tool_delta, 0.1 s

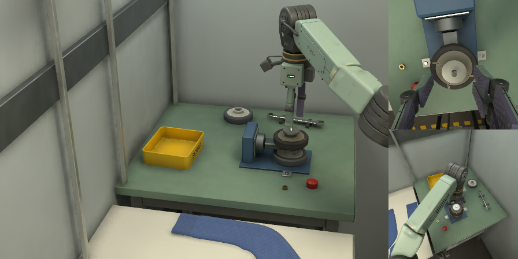R 233 630 1302, 0 100 0, 37 0 93, 56. Camera 766, -1 45 89, 100 3 0

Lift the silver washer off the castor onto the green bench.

R500500505500500500500
